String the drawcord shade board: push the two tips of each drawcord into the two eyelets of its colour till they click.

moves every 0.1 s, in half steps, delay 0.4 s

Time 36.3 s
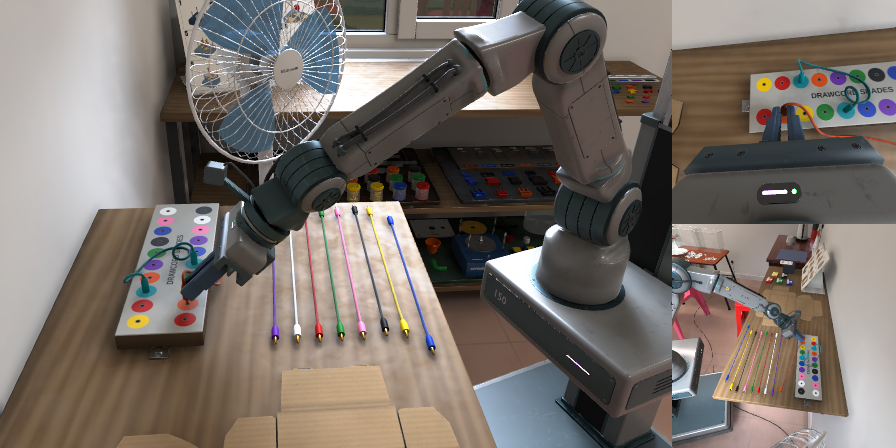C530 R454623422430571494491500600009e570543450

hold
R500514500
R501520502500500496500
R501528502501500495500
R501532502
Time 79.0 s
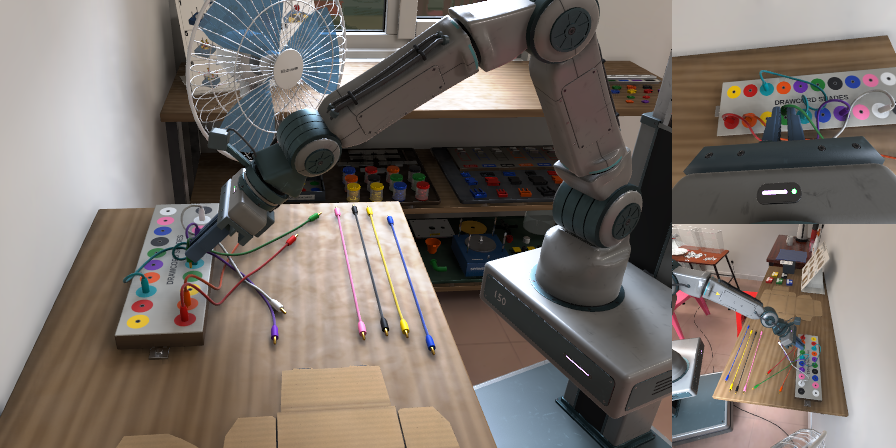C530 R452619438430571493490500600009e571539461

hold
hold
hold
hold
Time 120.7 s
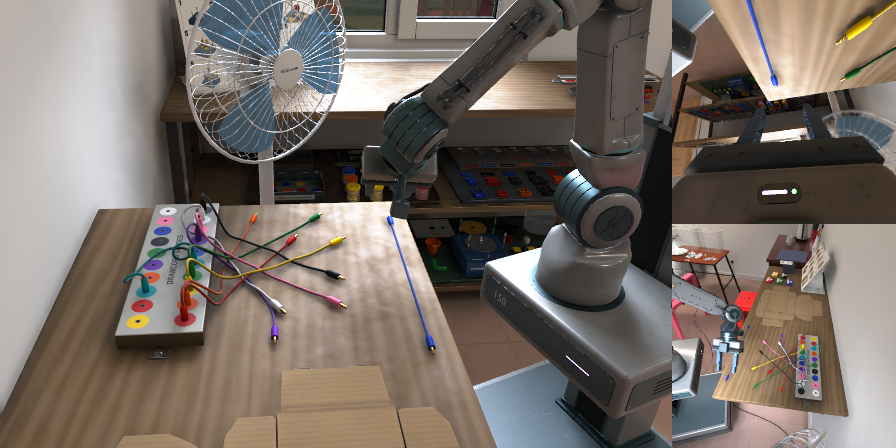C530 R527619489494573568400497495054e597527480

hold
hold
hold
R499506498500500500465
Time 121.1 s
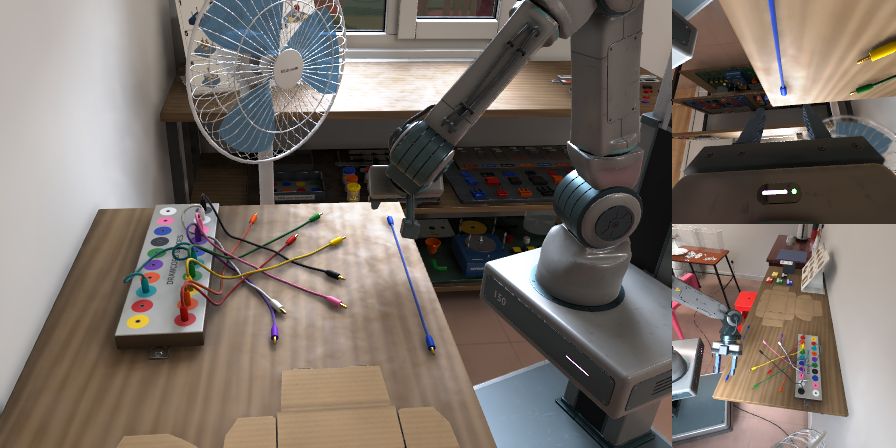C530 R529624489494571571400500491054e594528479

R499512498
R499518498498500501500
R500522500
R500526500
R497526499
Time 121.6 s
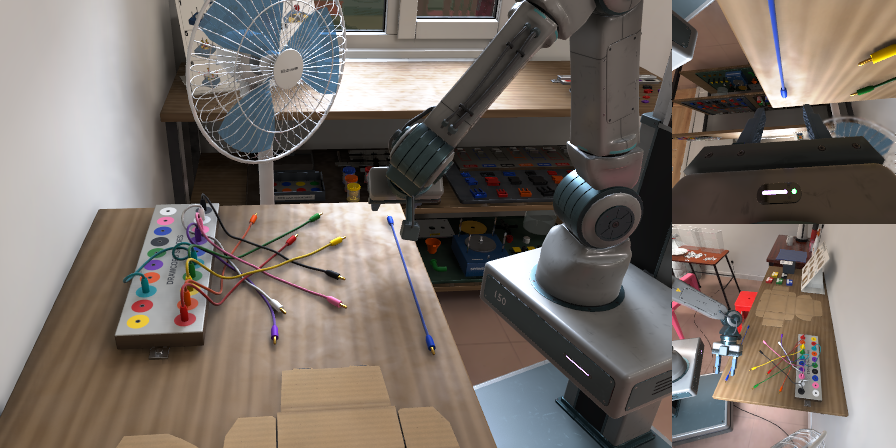C530 R529625489494571570400500491050e593528479

R497520499
R500516500
hold
hold
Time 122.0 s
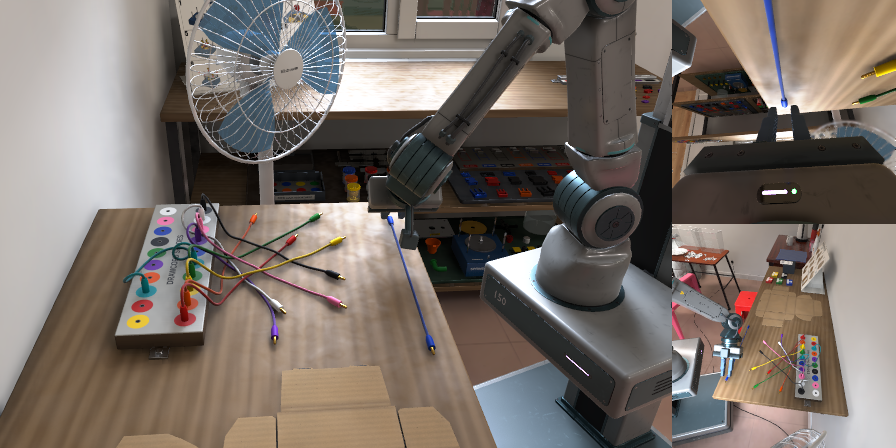C530 R529630489494571570400500491019e590529478

R500506500499502498481
hold
R497506499
hold
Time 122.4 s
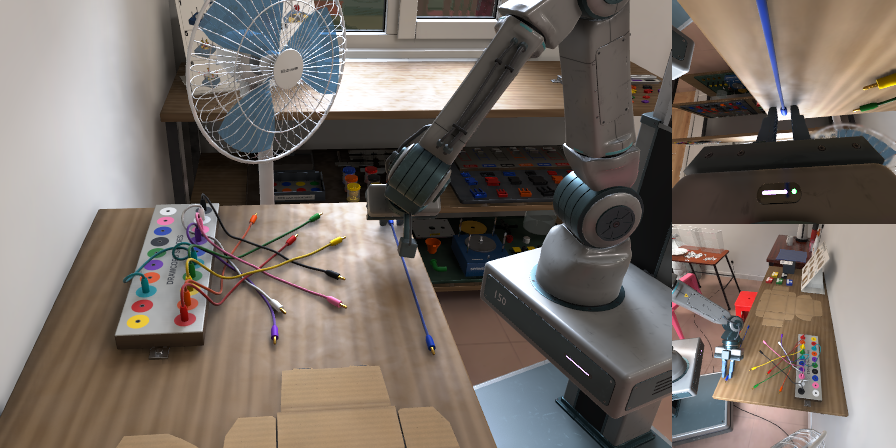C530 R528632489494571570400500491019e588529478

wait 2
R498500501
R497494499
R492482498495502503500
R483470492493506507500
R462462483482516516500
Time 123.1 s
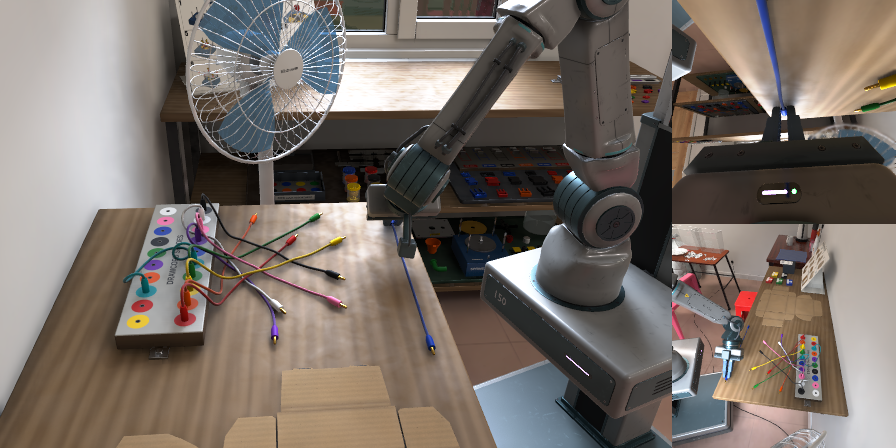C530 R529632489495571570400500492009e587529478

R438458472471528525500
R413456462458540535500
R395456451450546540500
R383458447444550546500
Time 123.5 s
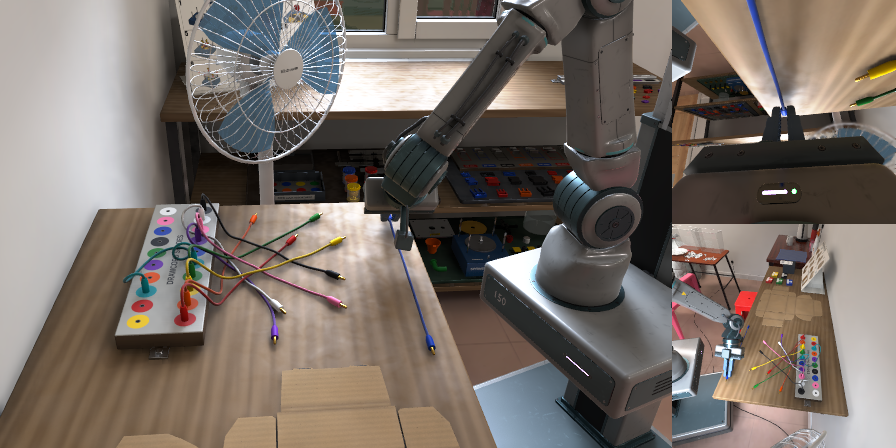C530 R527629488494573568400498494009e590529478

R378460446441554550500
R374464443438556552500
R373472442436556553500
R374484443438556552500e467512511
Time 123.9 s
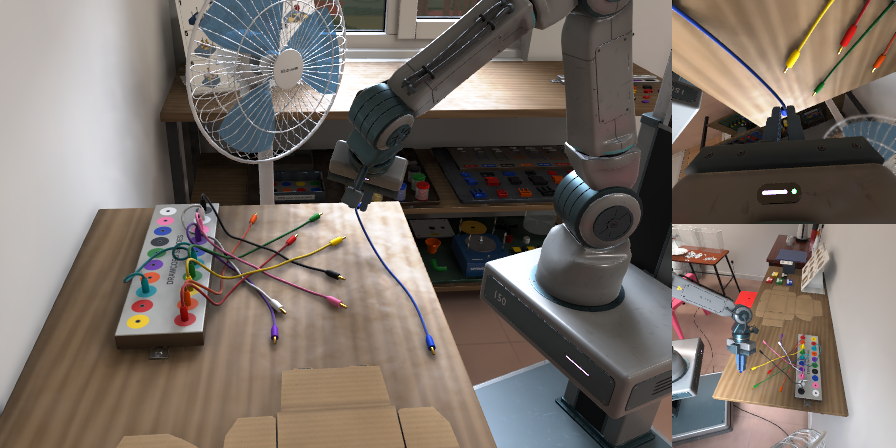C530 R510620481491587548405478523009e589529480

R378492443440554551500
R385498446442552547500
R396500449445546545500
R416508458455538537500
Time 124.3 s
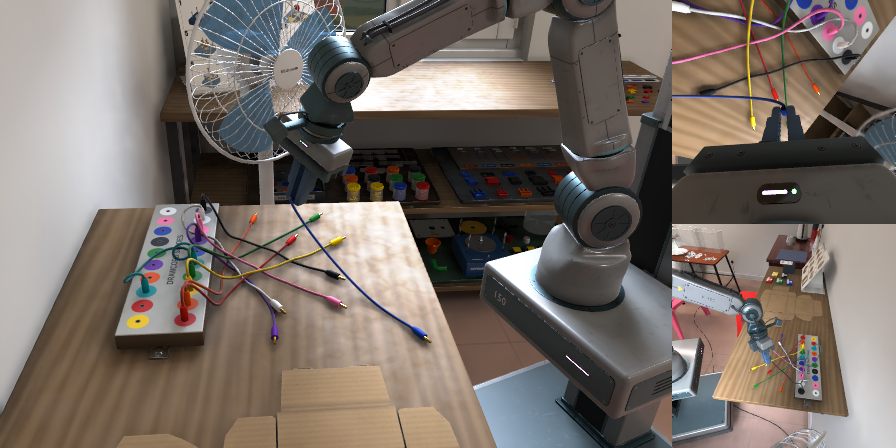C530 R484613469470594516434468568009e583531481

R438514468467530530500
R463520478480518517500
R484528489491508508500
R495528499
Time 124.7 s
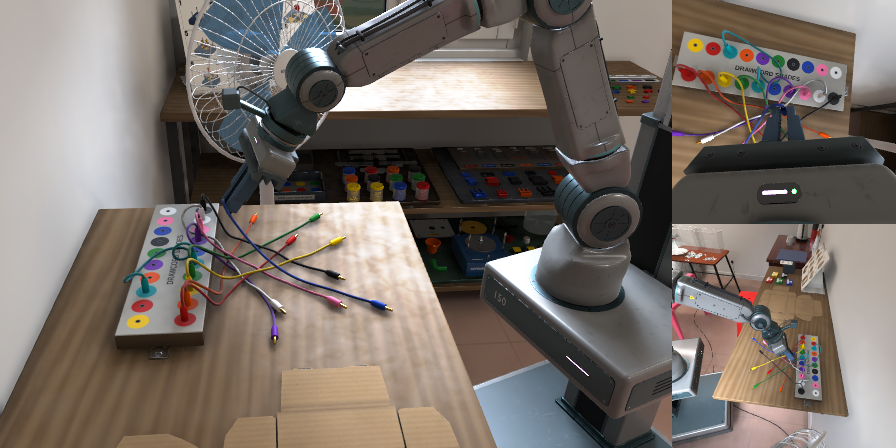C530 R460612459442581496474486596009e575534481

R501528497
R502524499
R500518500
R500508500
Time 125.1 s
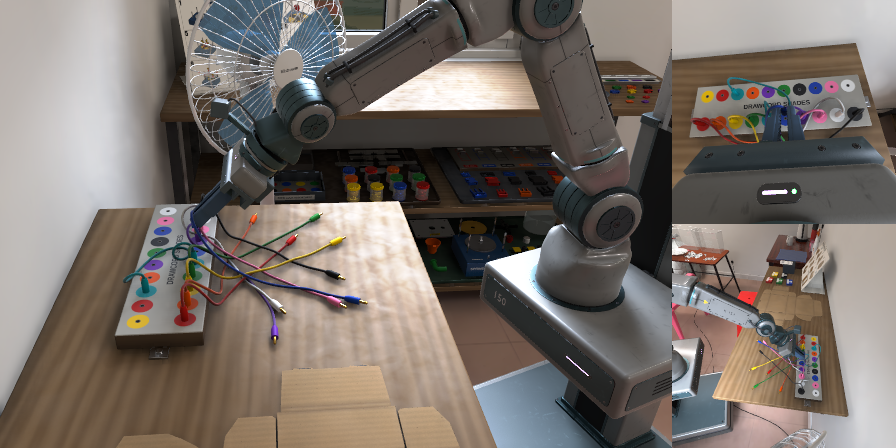C530 R451615454430571493490500600009e570536476

R500504500
hold
hold
hold
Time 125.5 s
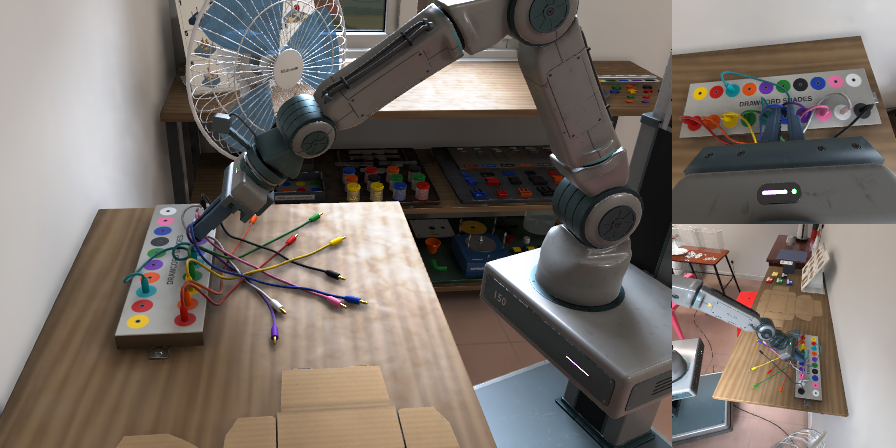C530 R451620454430571493490500600009e569538474

R500504500498500501500
R500508500
R500508500498502501500
R500508500
R502508499
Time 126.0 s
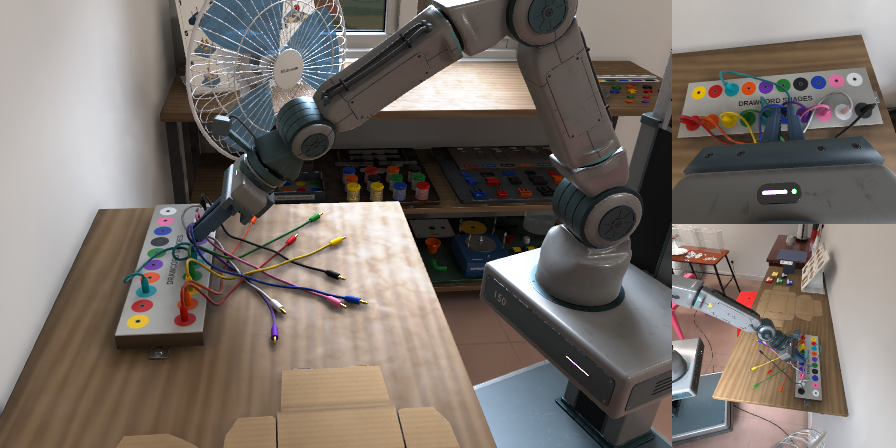C530 R451621454430571493490500600009e568538474

R501510502
R500512500
R500516500501500497500
R500514500
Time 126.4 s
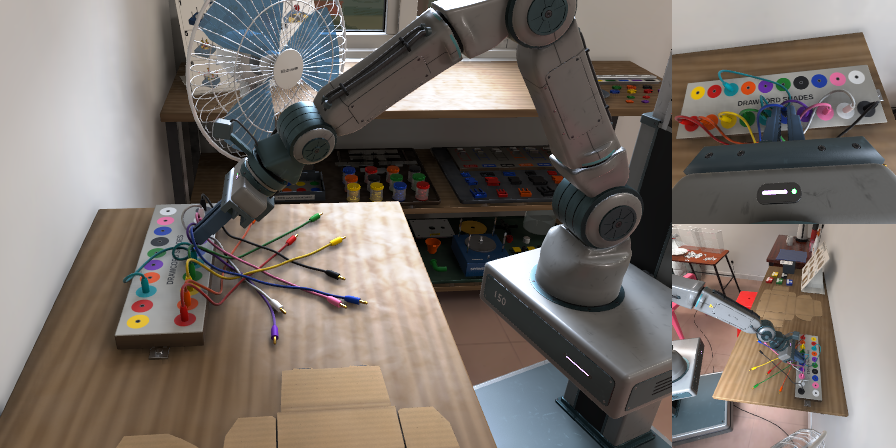C530 R451622454430571493491501600009e568538474

hold
hold
hold
R500514500
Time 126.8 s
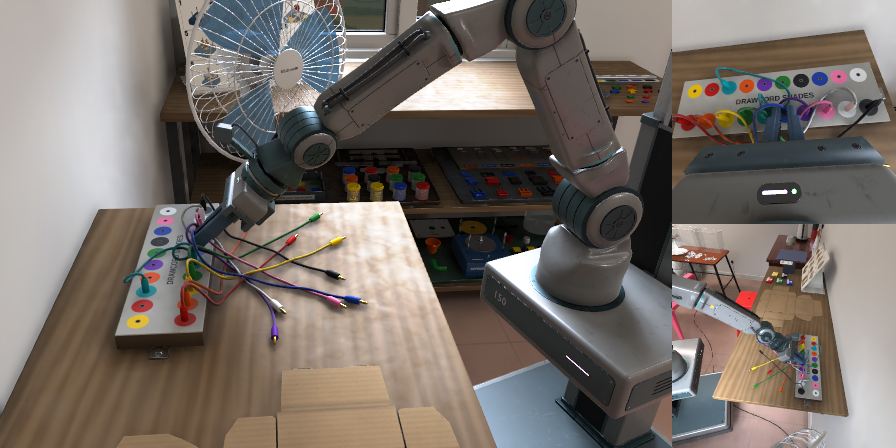C530 R451624454429570493491501600009e567538473

R500520500500500496500
R500526500
R502530499
R502530499500500493500
R502526499
hold
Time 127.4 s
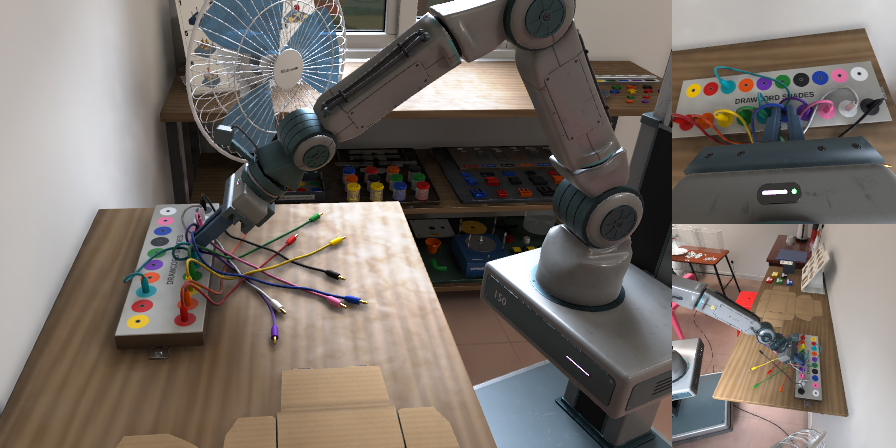C530 R451624454429570493491501600009e567539473

hold
R500514500502500496500
R500506500502500499500
R500500500
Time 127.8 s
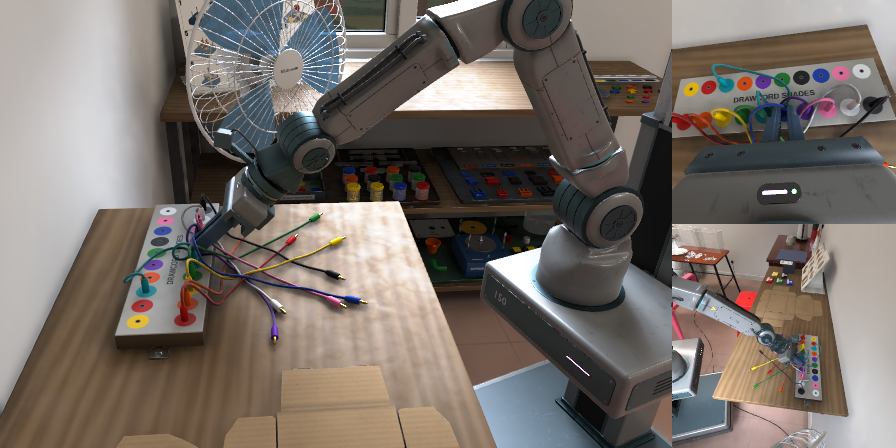C530 R451626454430571492491502600009e566539473

R500496500500500500500
hold
hold
R500496500500500500510
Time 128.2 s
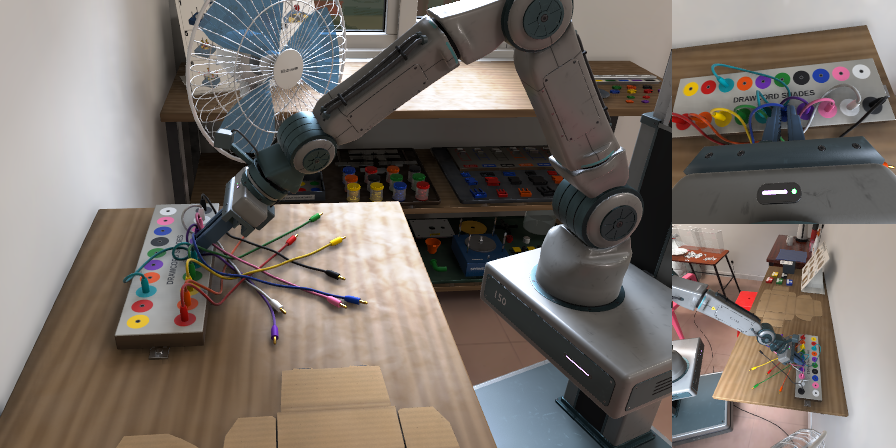C530 R451626454429570493491501600009e567539473

hold
hold
hold
R502498499
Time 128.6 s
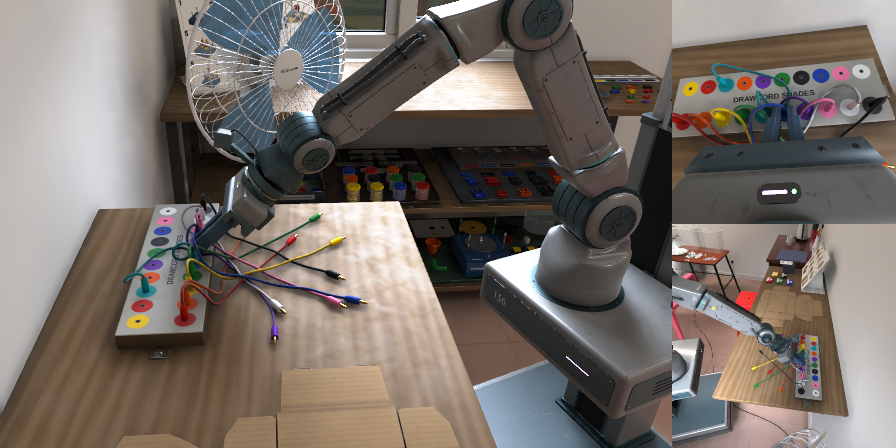C530 R451626454430571493491501600011e567539473

R504494500
R510488501
R517482501
R526474500500502496500
R549470491495506477500
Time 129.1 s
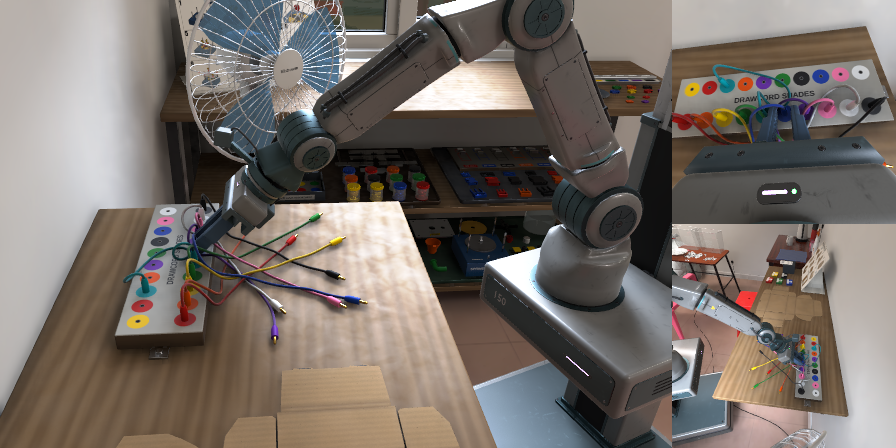C530 R451625454430571493491501600019e567539473

R573472481493512455500
R594478470490516434500
R608486458487520417500
R617494450485524402500
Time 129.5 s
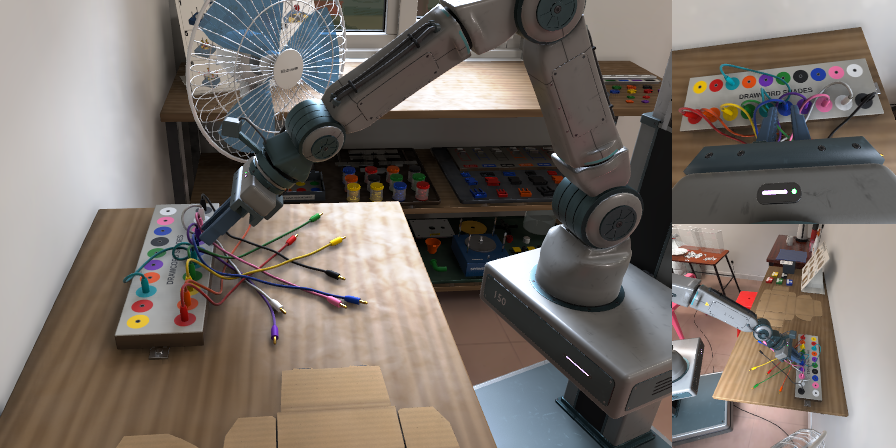C530 R456621454431573493492502600019e571536474

R622500447484526393500
R624508446483526391500
R620510448484526393535
R604516455487522405500
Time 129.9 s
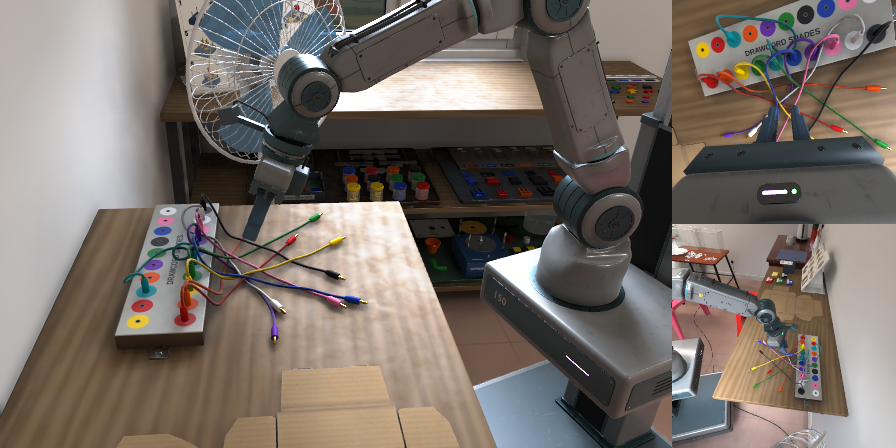C530 R475616447473596492508511599019e573535477

R585520462488518423500
R555522476492512449500e461532510
R528522488496506474500
R508522498
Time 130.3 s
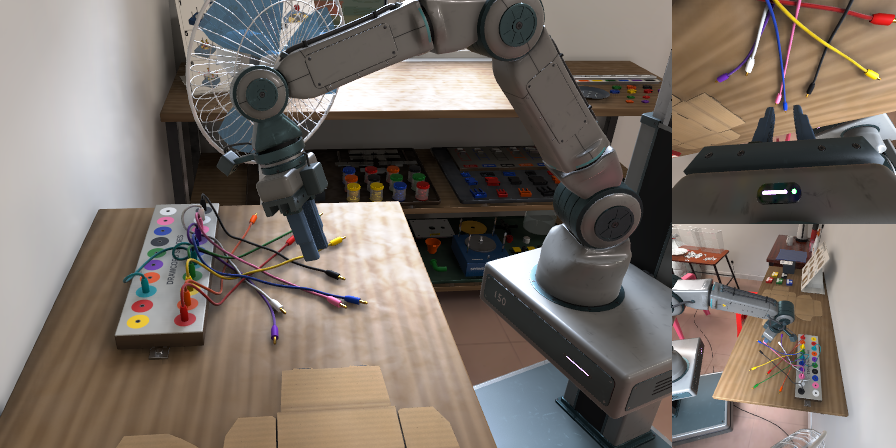C530 R500617436542588479533507594042e559544476

R503522501
R500518500
R500512500
hold
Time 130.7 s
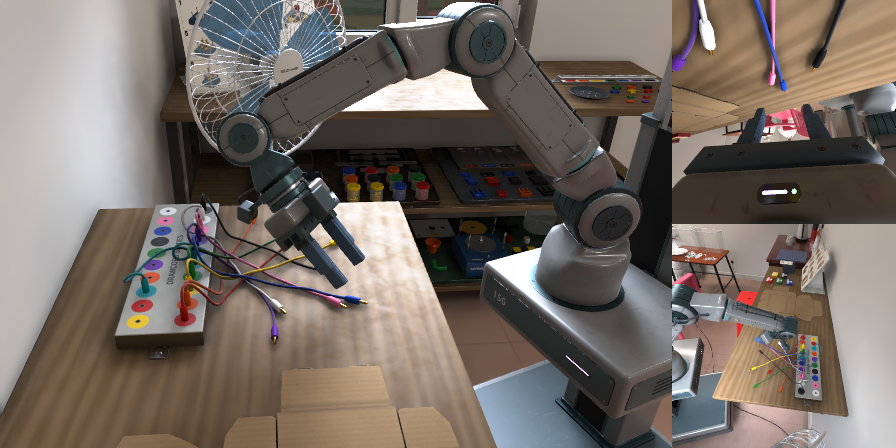C530 R510622432564571471541500591054e550550477

R498502501
hold
R500500500
R502500499500502500460
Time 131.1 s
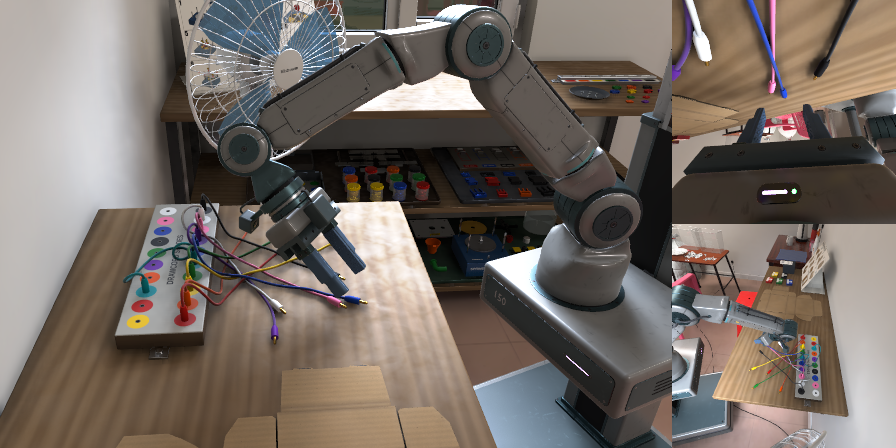C530 R510625431565571471541500591054e549551476

R502500499500500500500
R503502501500496500500
R506506499499494498500
R511512498499494498500
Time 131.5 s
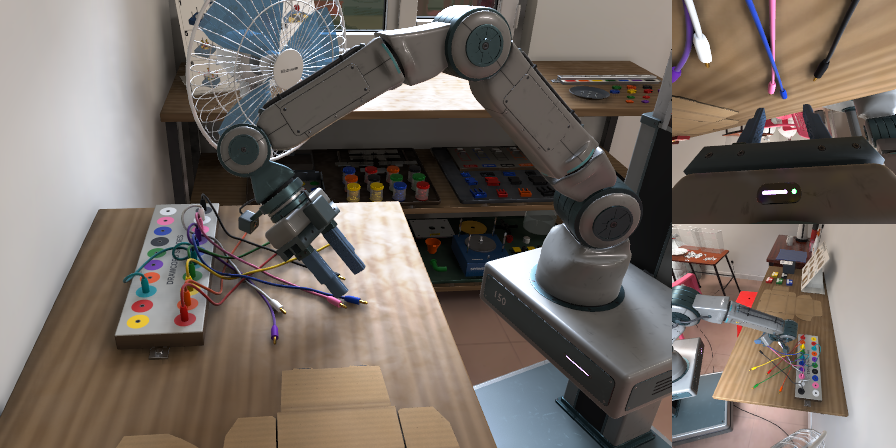C530 R510625432564571471541500591052e549552476

R509518499500494500500
R506520499500494500500
R503522498
R502522499
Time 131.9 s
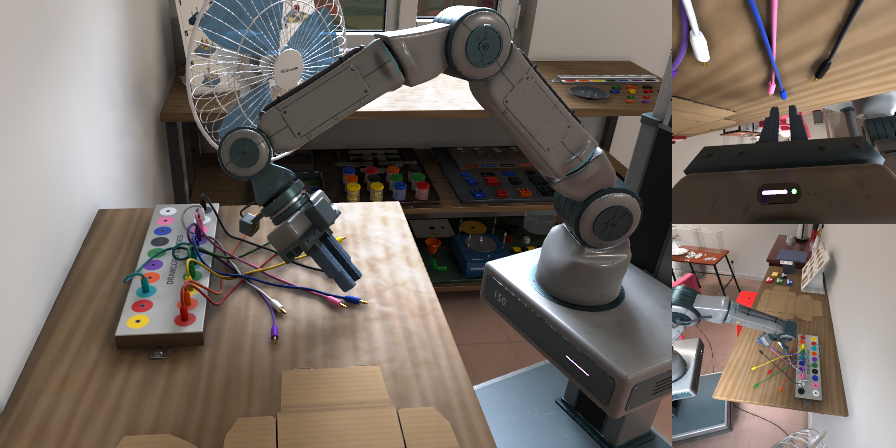C530 R511626431566570472539500592014e549552476

R501518502
R498512501
R497506502
R492502502
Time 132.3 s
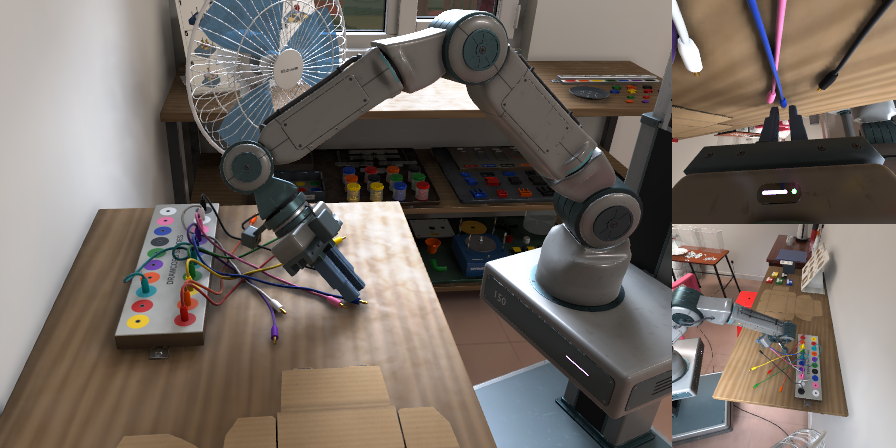C530 R512630431567570474536500593014e548553475

R490502504
R489502505
R489504505
R490508504
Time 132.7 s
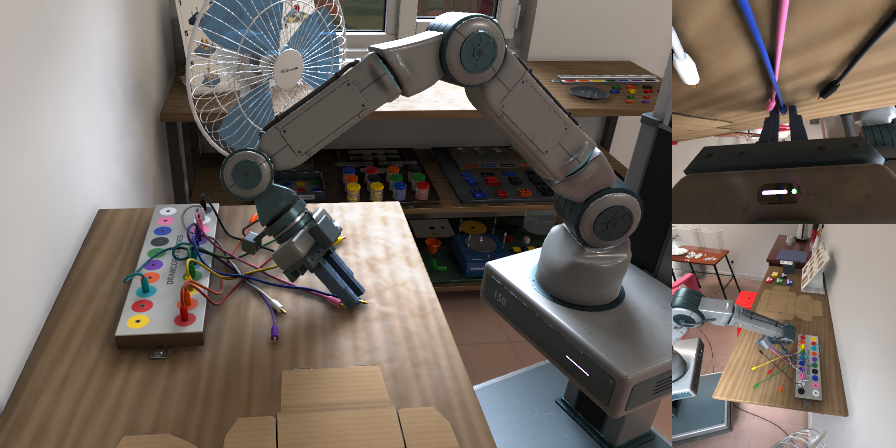C530 R512632431567570474536500593014e547554475

hold
R495508503
hold
hold
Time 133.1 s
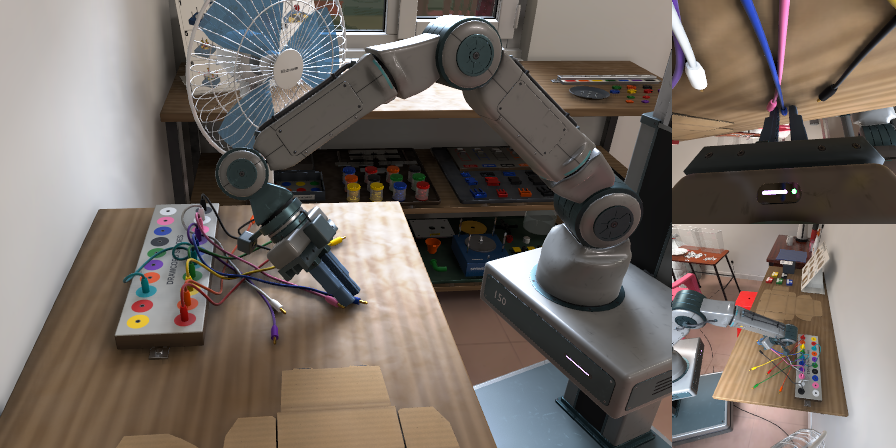C530 R510632432567570474536500593014e546555475

R495506503
R495504503501500502486
hold
hold
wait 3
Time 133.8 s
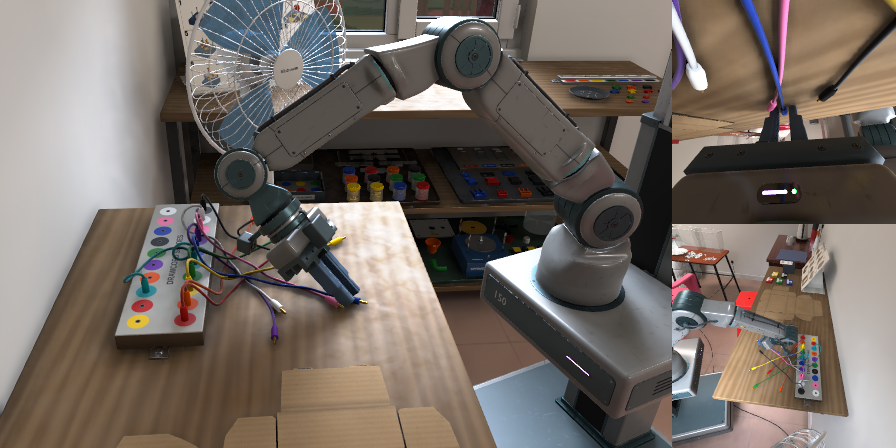C530 R510632432567569474536500593013e545555475

R498500501
R497494502
R493482504503500505500
R484470508502498511500
R464462517502496522500
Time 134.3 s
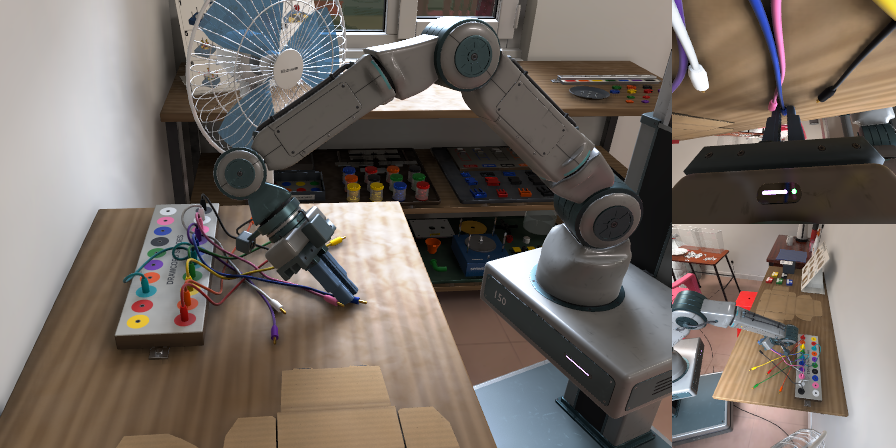C530 R510632432567570474536500593009e545555476

R439458530505492535500
R415454540507488550500
R398456548509486560500
R388456554509484569500
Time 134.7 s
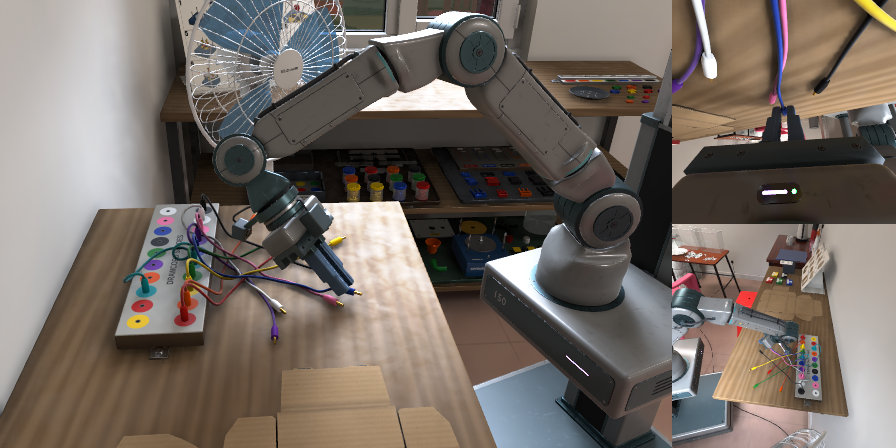C530 R507628433563574476535501594009e547554476

R381460559509482572500
R377464559510482574500
R375474560509484576500
R377484559509484576500
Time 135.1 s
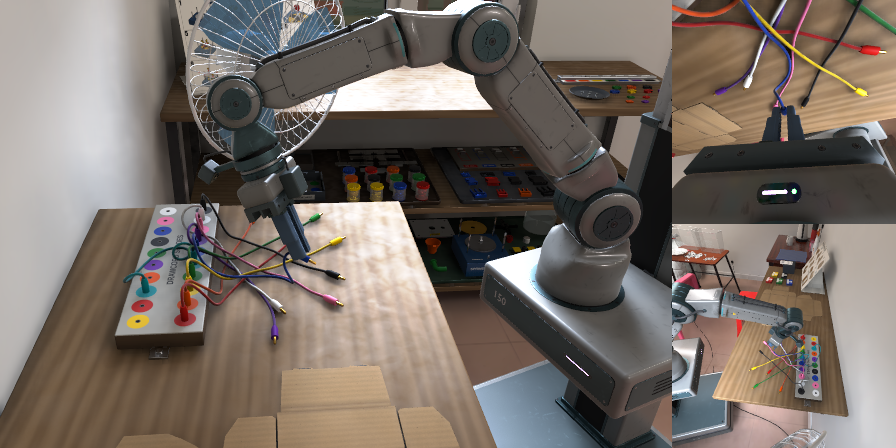C530 R489619442534593484525507596009e551550476

R381492559510482574500
R386502555509484569500
R397510551509486565500
R417520541506488552500
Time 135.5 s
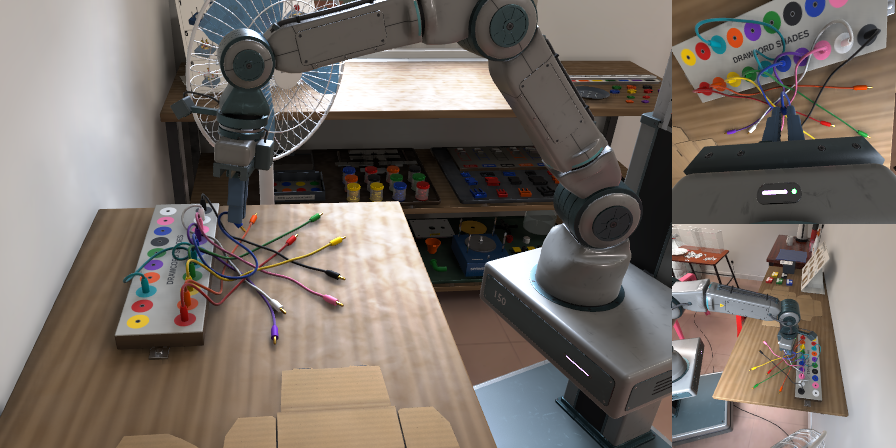C530 R464613454484598492509509599009e557544478

R437526531503490540500
R462530518503494524500
R484530508500498512500
R497524502
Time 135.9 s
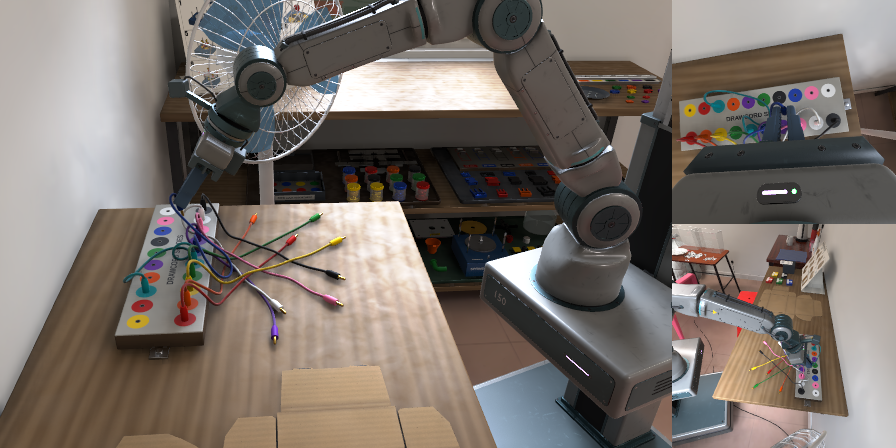C530 R441613465442581494494503600009e560542482

R499518503
R500510500
hold
R502502499
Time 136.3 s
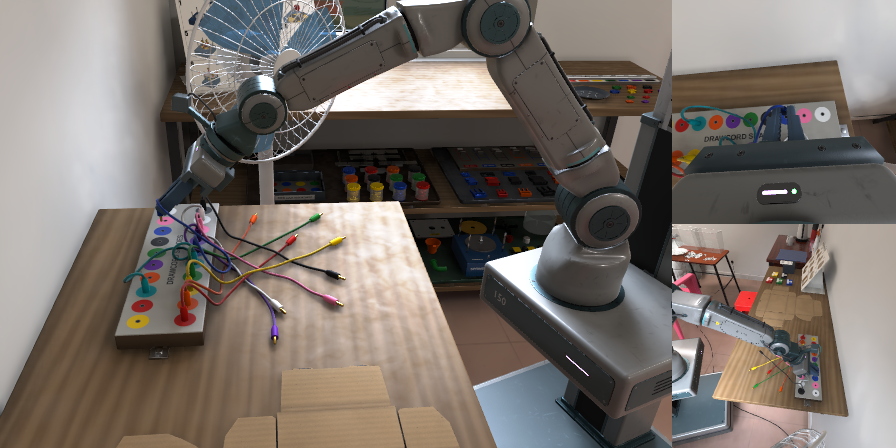C530 R435619469431572493490500600009e557544484

hold
hold
hold
R498504501
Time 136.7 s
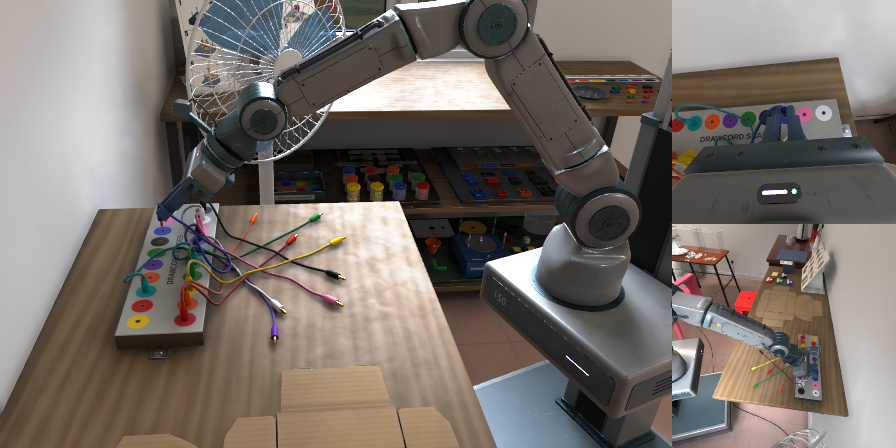C530 R435620469431572493491501600009e556545484

R498508501
R500510500
R500510500
R500510500
R500510500
R500510500
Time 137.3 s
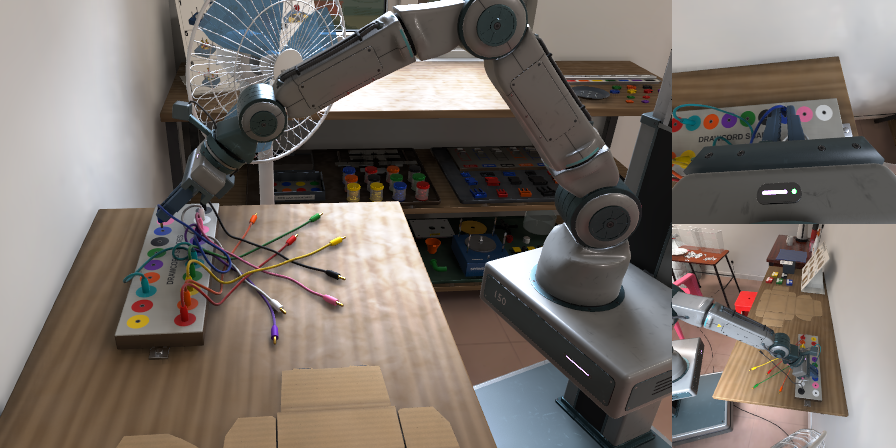C530 R434621469431572493491501600009e556545484

R500516500502500499500
hold
hold
hold
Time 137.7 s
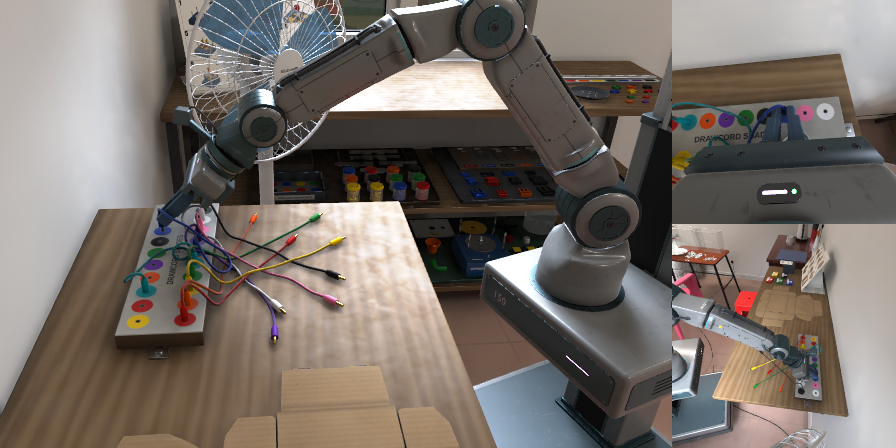C530 R434623469431572493491501600009e555546483

R500514500500500496500
R500518500
R500524500
R502526499501500495500
R502524499
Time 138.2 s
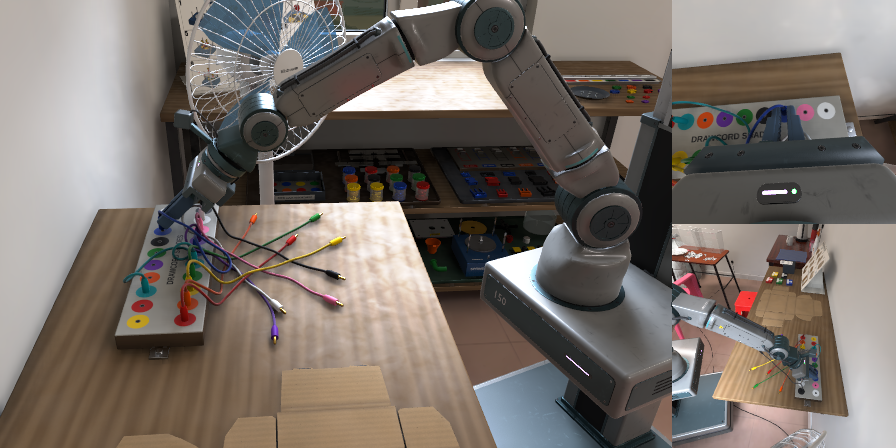C530 R434624469430571493491500600009e555546483

hold
hold
hold
R500516500500500496500
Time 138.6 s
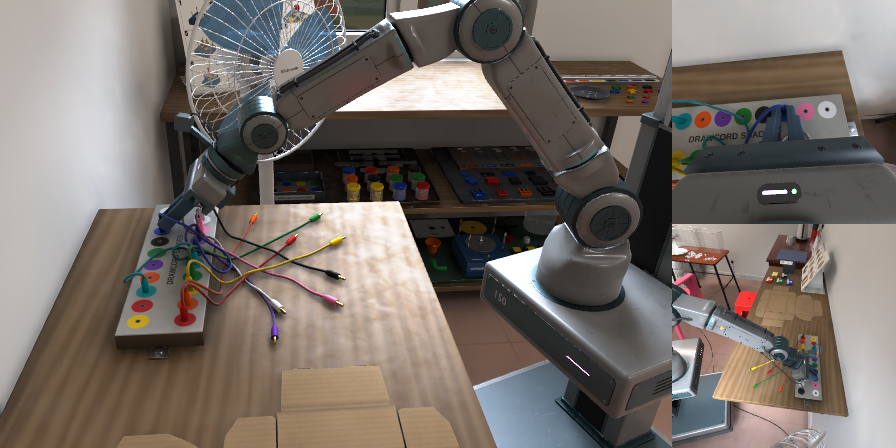C530 R434626469430572493491500600009e554546483

R500508500501500497500
R500502500499500498500
R500498500
R500498500500498500500
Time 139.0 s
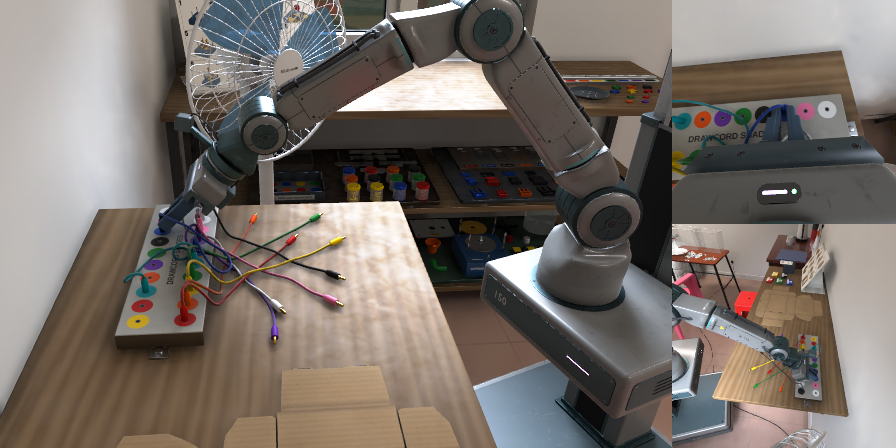C530 R435626469430571494491500600009e554546483

hold
hold
R500498500500500500511
hold
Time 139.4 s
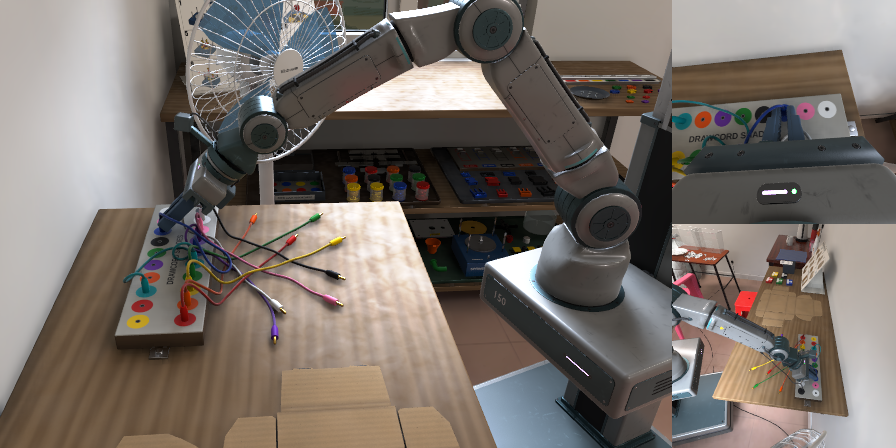C530 R435626469431572493491500600009e555546483

hold
hold
R500498500
R504492500
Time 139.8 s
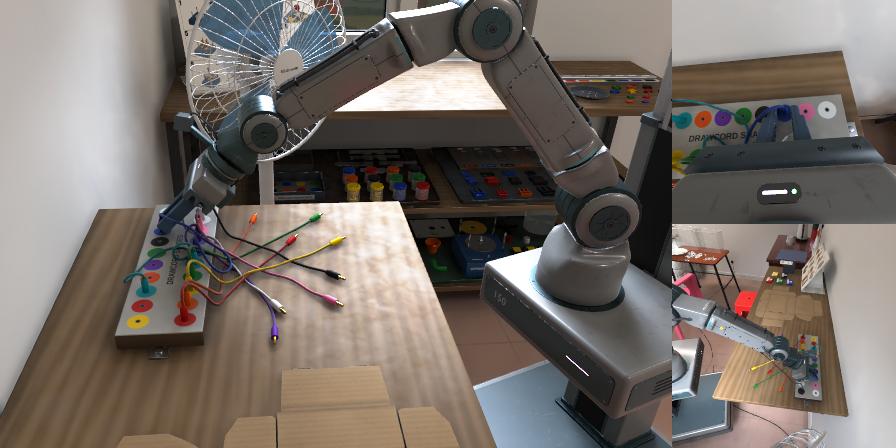C530 R435625469431572493490500600019e555546483

R510484501
R517474501
R528464504502500496500
R554460504509494480500
R582458504518486461500
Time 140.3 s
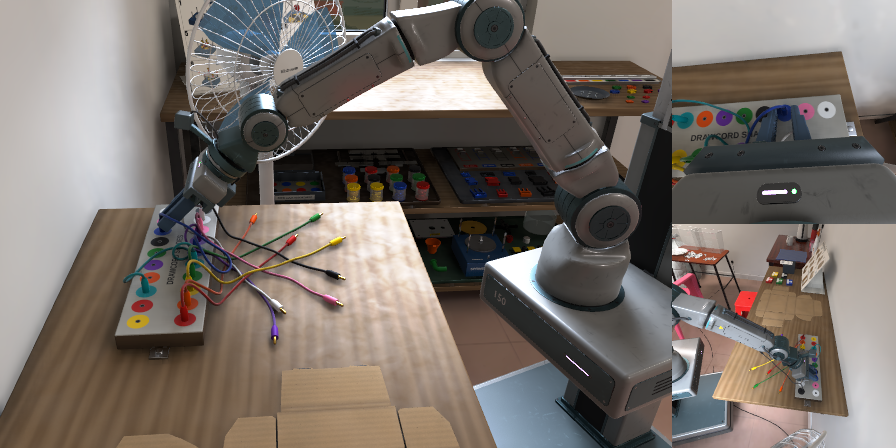C530 R435624469431572493490500600020e555546483

R611466505528478438500
R630476505536472422500
R643488504541468409500e478514487
R648496504544466403500e457530479
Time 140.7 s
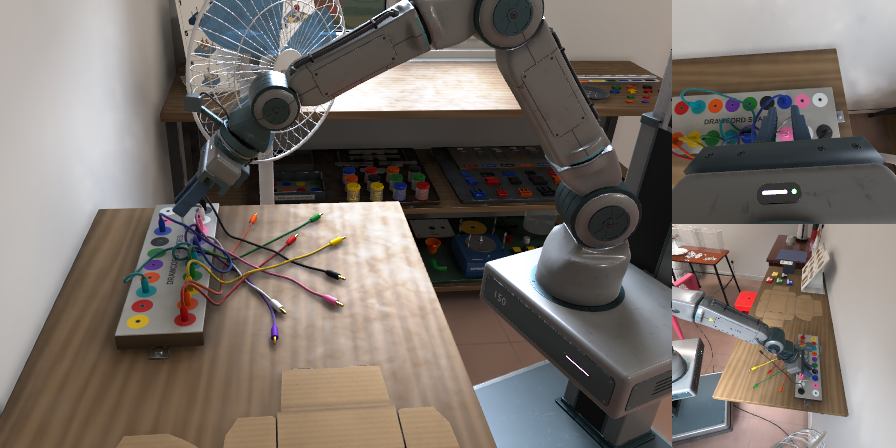C530 R443617470437578494487497599020e561541484

R649508505546466399500e448538468
R645514503546466402535
R628522502539470415500
R605526504532476429500
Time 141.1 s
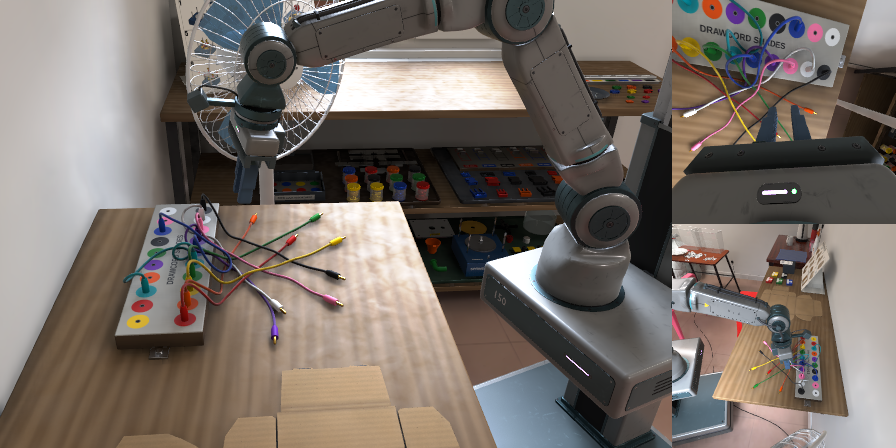C530 R470613470488599509462487592020e564540483

R568532503522486451500
R533534501512492474500
R512532500
R504530500
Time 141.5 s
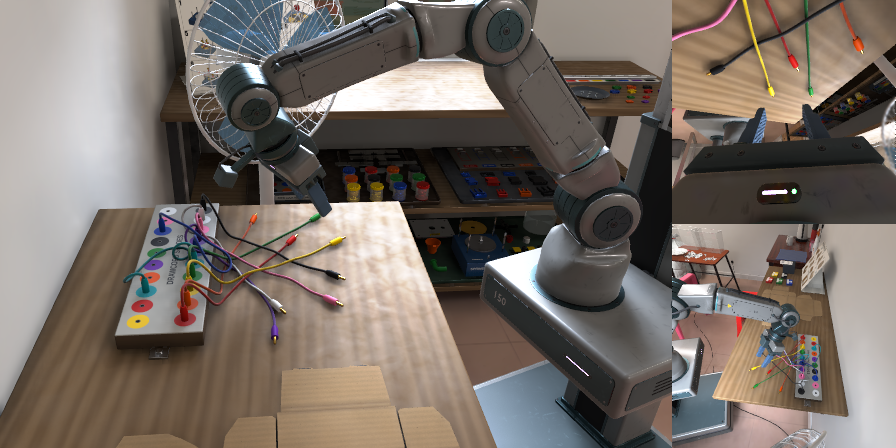C530 R498616471541582540436495577055e555546477

R501524502
R500516500
R500508500
hold
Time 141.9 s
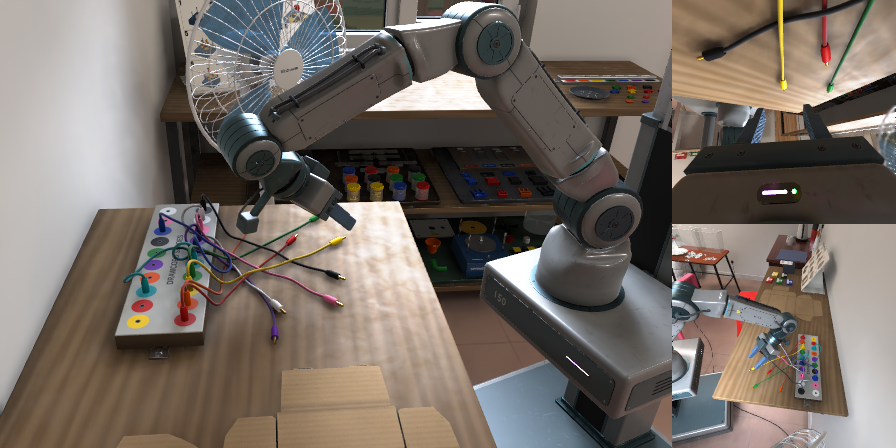C530 R505622471552571548432500573055e551550473

hold
hold
R500504500500500500465
R498510501
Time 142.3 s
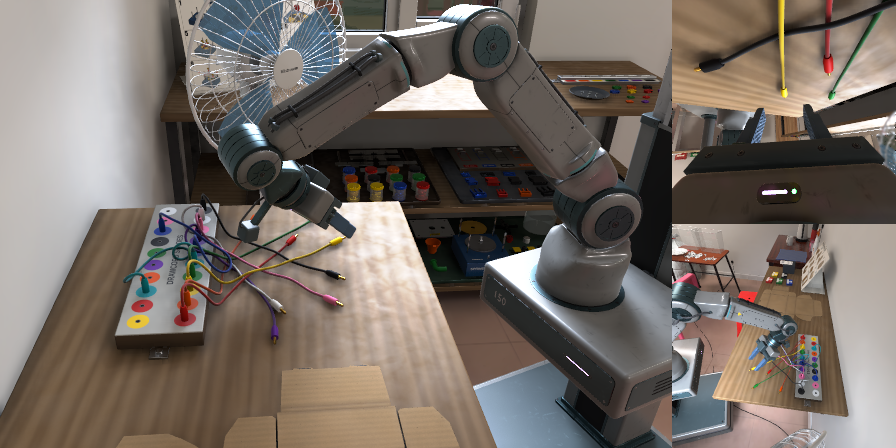C530 R505625471552571548432500573055e550551473

R497520499
R496524500
R497526499
R498526501
R500522500
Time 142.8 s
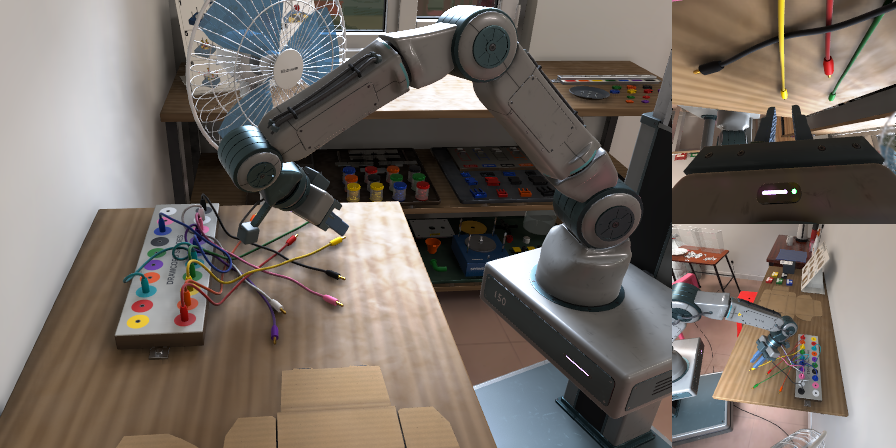C530 R505626471552571548432500573020e550551473

R500514500
R500506500
hold
R500506500500500500481
